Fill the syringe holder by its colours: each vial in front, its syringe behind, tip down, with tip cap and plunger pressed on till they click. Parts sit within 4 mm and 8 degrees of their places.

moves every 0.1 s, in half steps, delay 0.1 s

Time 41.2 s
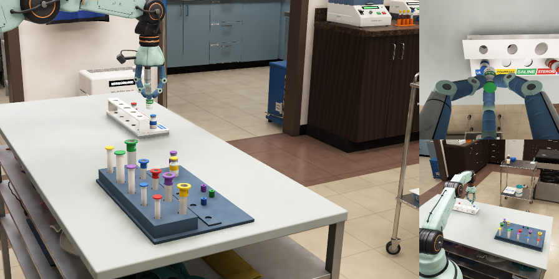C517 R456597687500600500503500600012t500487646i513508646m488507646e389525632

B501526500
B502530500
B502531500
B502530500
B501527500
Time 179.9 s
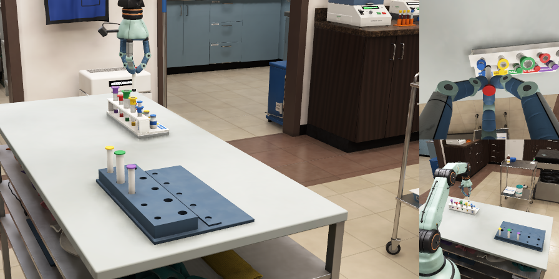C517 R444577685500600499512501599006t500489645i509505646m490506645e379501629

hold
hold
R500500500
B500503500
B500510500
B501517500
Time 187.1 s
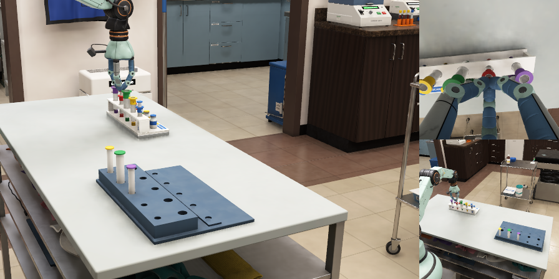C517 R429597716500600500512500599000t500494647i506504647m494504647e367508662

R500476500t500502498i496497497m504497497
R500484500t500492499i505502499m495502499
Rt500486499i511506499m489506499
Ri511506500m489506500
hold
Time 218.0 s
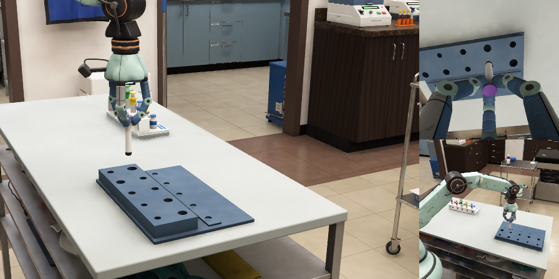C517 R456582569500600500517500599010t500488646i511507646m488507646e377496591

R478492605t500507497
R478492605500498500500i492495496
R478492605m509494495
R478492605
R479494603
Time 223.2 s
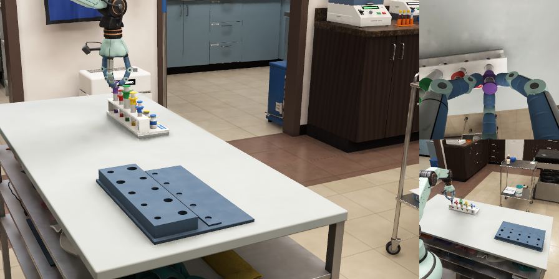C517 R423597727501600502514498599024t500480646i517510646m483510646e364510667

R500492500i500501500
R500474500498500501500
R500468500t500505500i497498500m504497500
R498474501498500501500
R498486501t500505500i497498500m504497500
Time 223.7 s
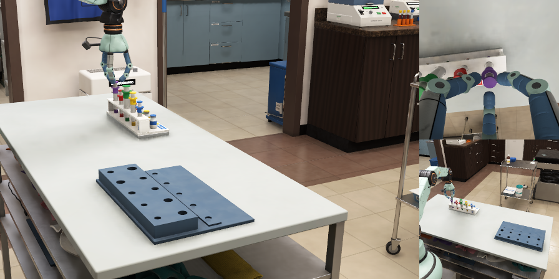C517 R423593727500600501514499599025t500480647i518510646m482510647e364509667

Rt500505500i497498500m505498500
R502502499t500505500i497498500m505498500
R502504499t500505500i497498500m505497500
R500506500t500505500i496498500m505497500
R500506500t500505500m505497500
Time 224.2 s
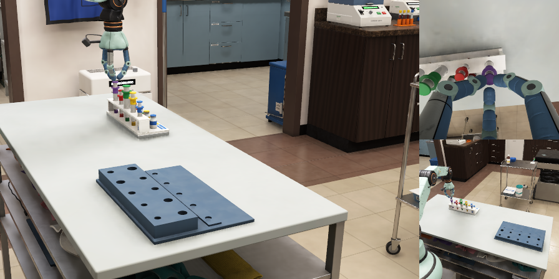C517 R423592727500600500514500599010t500488647i513507646m489506647e364509667

R500510500t500505500i496498500m505497500
R500518500t500505500i496498500m504497499
R500524500i496498500
R498534501t500500499i496497500
R498538501t500500499i495497499
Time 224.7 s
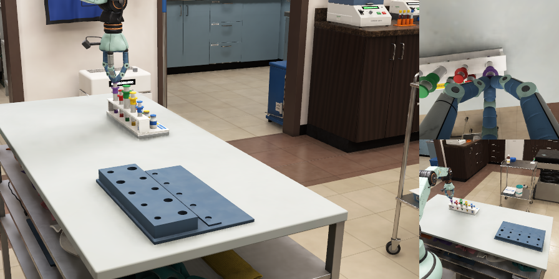C517 R423593727500600501514499599000t500493647i509505647m494505647e364510667

Rt500505498i497499499m503498499
R500528500t500510496i493498496m507496496
R500512500t500512494i490496494m510495494
R501496502t500512494i490495494m511493493
R501482502i490494494m511493494
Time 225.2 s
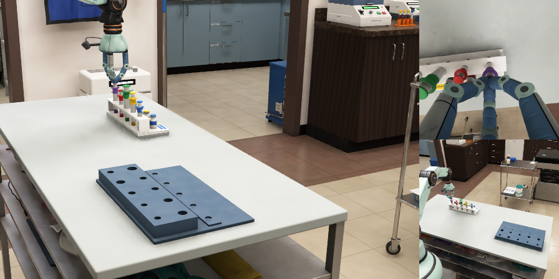C517 R423594727500600501514499599000t500493647i507504646m495504646e364510667

R500474500t500508496i492495495m509494495
R500478500t500499498i500500498m500499498
R500490500t500489500i508505501m491504500
Rt500486500i511507501m487506500
R500500500m489506501
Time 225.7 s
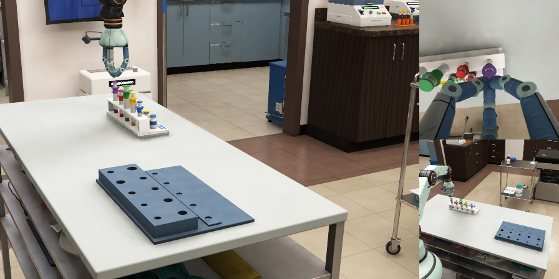C517 R423589727500600500514500599003t500490646i509505645m493505646e363509667

hold
hold
R499480498
R492458493t500494500i505503500m495503500
R474448475t500483500i515508500m485509500
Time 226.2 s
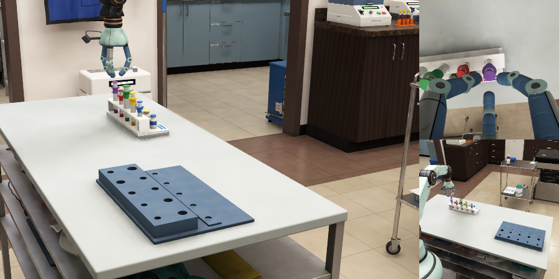C517 R423587727500600500514500599026t500479647i518511647m482510647e363508667

R455452456
R443460443
R437468437
R437474437
R442478441
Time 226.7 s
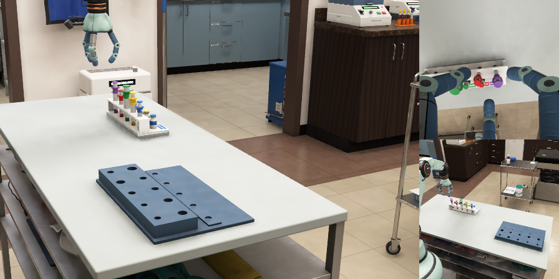C517 R411576715500600501514499599059t500462647i533518647m467519647e353487656

R454484454
R470490470
R485494486
hold
hold
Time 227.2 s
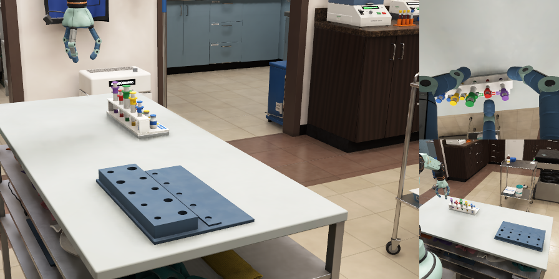C517 R400572705500600501514499599060t500462647i533519647m467519647e344475647

hold
hold
hold
hold
hold
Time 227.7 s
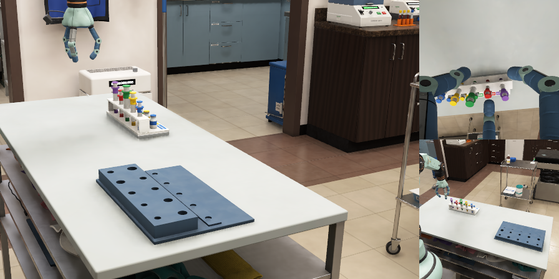C517 R400572705500600500514500599060t500462647i533519647m467519647e344476647

hold
hold
hold
hold
hold
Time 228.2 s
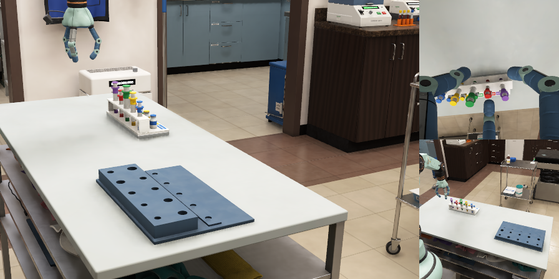C517 R400572705500600500514500599060t500462647i533519647m467519647e344476647

done
